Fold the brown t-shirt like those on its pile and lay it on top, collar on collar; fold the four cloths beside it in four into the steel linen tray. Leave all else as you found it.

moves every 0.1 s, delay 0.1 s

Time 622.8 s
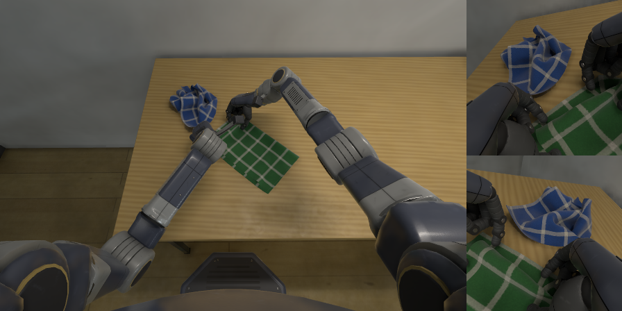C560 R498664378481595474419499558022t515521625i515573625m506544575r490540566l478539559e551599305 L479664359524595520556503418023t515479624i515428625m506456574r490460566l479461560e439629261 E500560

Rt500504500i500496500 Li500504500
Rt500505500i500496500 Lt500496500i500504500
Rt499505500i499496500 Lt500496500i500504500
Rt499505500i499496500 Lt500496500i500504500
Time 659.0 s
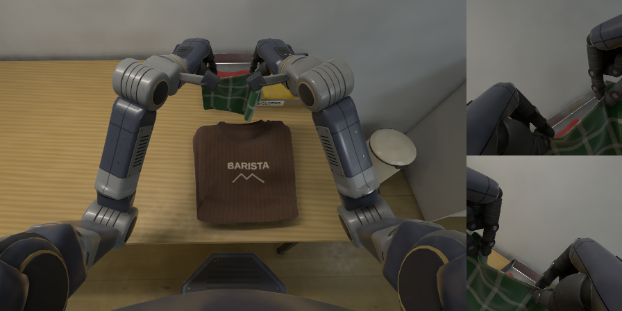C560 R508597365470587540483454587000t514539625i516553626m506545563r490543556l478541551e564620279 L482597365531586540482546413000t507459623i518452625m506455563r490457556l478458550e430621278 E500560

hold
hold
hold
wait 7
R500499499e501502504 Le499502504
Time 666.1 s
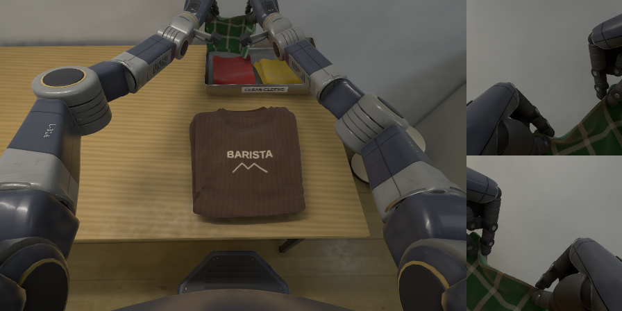C560 R507601437471563572484422561000t514538625i516552626m506545563r490543556l478541551e557584313 L482601437532563571481577439000t507460624i518451625m506455563r490457556l478458550e428572317 E500560

hold
hold
hold
hold
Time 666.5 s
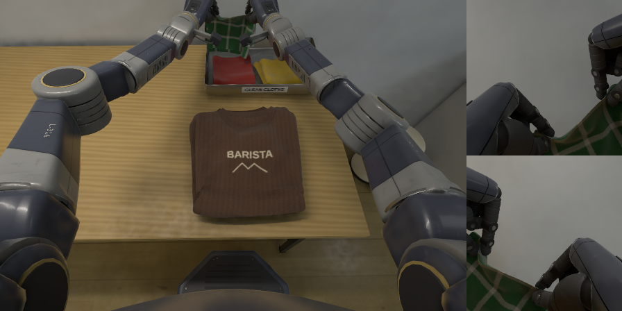C560 R507601437471563572484422561000t514538625i516552626m506545563r490543556l478541551e557584313 L482601437532563571481577439000t507460624i518451625m506455563r490457556l478458550e428572317 E500560

hold
R502502499501500500500 L501502499502500500500
R504506501503500500500 L503506501503500500500
R506509502505500500500 L506510501504500500500
R506513501505500500500 L506512501505500500500
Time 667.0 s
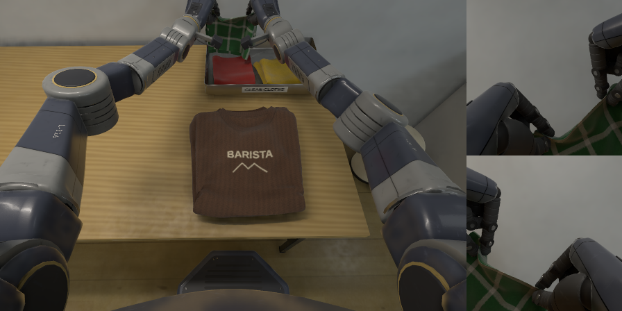C560 R509604438471560575484420558000t514538625i516552626m506545563r490543556l478541551e556583313 L483604439532560573482580442000t507460624i518451625m506455563r490457556l478458550e434573317 E500560

R504516498504500500500 L504516497504500500500
R502517495 L502516494
R500515490499500500500 L500516489499500500500
R499513486497500500500 L499513485497500500500
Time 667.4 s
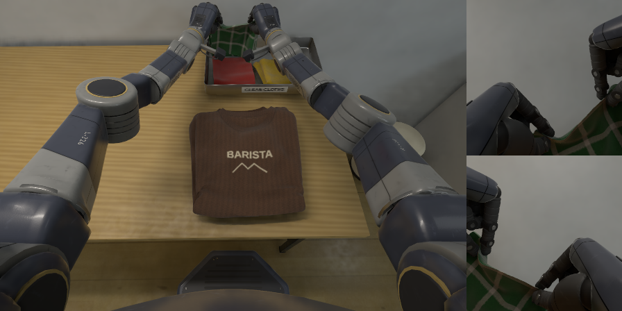C560 R510611438471558576483419556000t514538625i516552626m506545563r490543556l478541551e553585313 L484611438532558575481581445000t507460624i518451625m506455563r490457556l478458550e439578316 E500560

R500510481495501500500 L498510481496500500500
R500508479494500500500 L499507479495500500500
R500506479493500500500 L499507479493500500500e474509492
R499507481493500500500 L500507480492500501500e480512491
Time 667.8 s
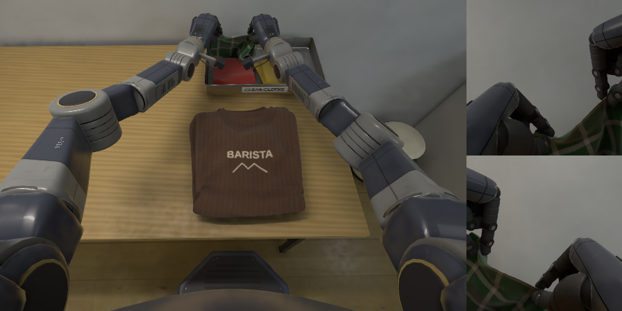C560 R510616430471564571484424563000t514538625i516552626m506545563r490543556l478541551e560595306 L484616431532564570482577438000t507460624i518451625m506455563r490457556l478458550e427582313 E500560

R499506483493500500500 L500506482492500501500e486516489
R500505486494500500500 L499505484494500500500e490513491
R500504488495500500500 L500502487495501500500e491502496
R500503490496500500500 L501501489496501500500e491493501
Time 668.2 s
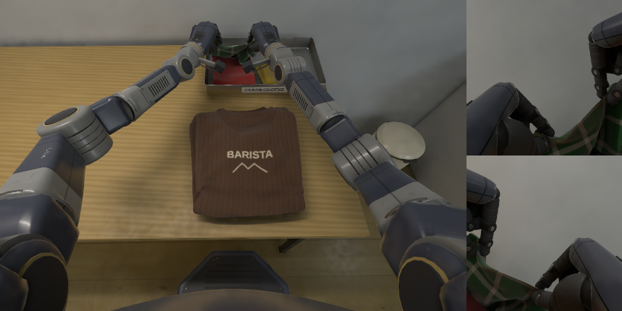C560 R510619424471570565484430569000t514538625i516552626m506545563r490543556l478541551e560602301 L484619425532570563482570431000t507460624i518451625m506455563r490457556l478458550e421587310 E500560

R500502493497500500500 L500500492498500501500e494492502
R500500496 L499499495499500501500e498496501
Le501500500
hold
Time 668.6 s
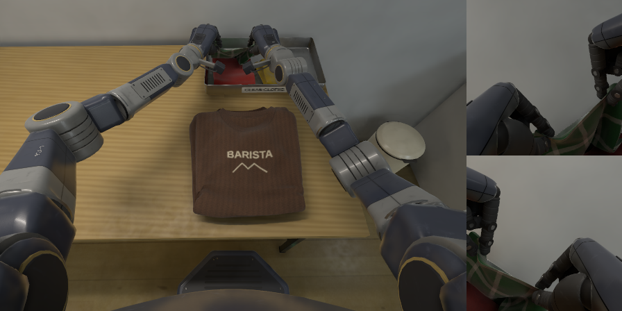C560 R510620423471572563484432571000t514538625i516552626m506545563r490543556l478541551e559604300 L484620423532572562481569430000t507460624i518451625m506455563r490457556l478458550e419585310 E500560

hold
hold
hold
L500498498
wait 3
R500494500501500500500 L500494500501500500500
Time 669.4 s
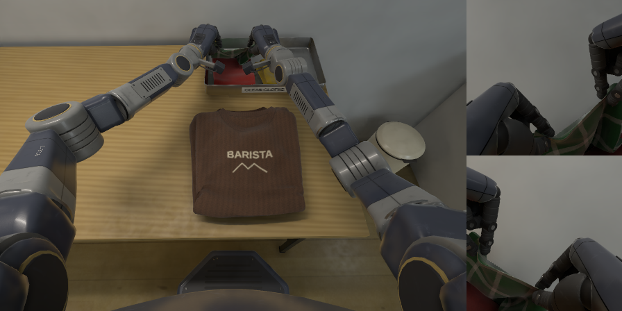C560 R510620423471572563484432571000t514538625i516552626m506545563r490543556l478541551e559604300 L484620423532572562481569430000t507460624i518451625m506455563r490457556l478458550e419585310 E500560

R500489502503500500500 L500489502502500500500
R500483505504500500500 L501483504504500500500
R501479507505500500500 L501478506505500500500
R500475509506500500500 L500475508506500500500e511510499
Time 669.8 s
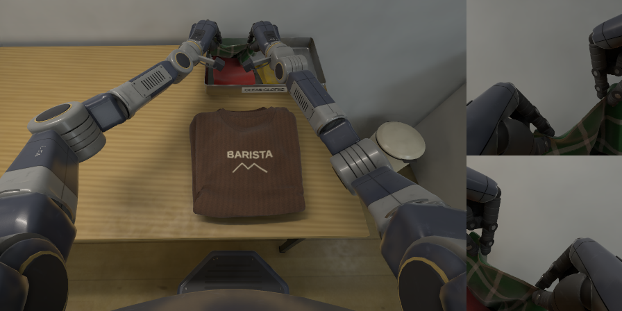C560 R510615425471569566484428568000t514538625i516552626m506545563r490543556l478541551e560601302 L484615426532569564481571433000t507460624i518451625m506455563r490457556l478458550e421586310 E500560

R500474510506500500500 L500473508507500500500e512508500
R500475509506500500500 L500476508506499500500e509498504
R501478507506500499500 L501477507506500500500e504486508
R500483505505500500500 L500481505505500500500e502484508
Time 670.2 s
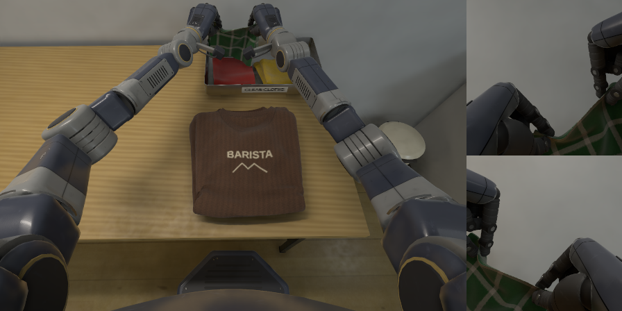C560 R510604430471563572484423561000t514538625i516552626m506545563r490543556l478541551e561595306 L484604431532564570482577439000t507460624i518451625m506455563r490457556l478458550e425585311 E500560

R501486504504500500500 L500486502504500500500
L500492499
R500497499
hold
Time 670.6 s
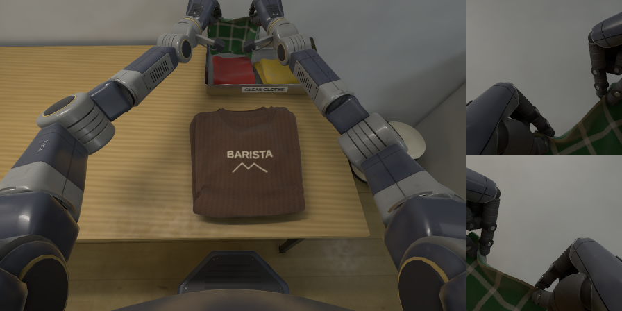C560 R510600432471560575483420558000t515538625i516552626m506545563r490543556l478541551e561592308 L484600433532560573481580443000t507460624i518451625m506455563r490457556l478458550e425583312 E500560

L500499497
R500499497
hold
hold
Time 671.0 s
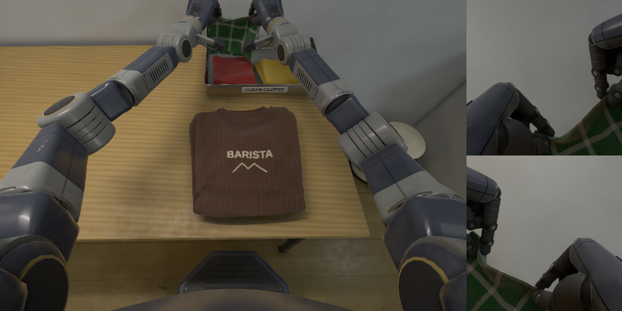C560 R510600432471560575483420558000t514538625i516552626m506545563r490543556l478541551e561592308 L484600433532560573481580443000t507460624i518451625m506455563r490457556l478458550e425583312 E500560

hold
hold
hold
Re500501502 Le500502501
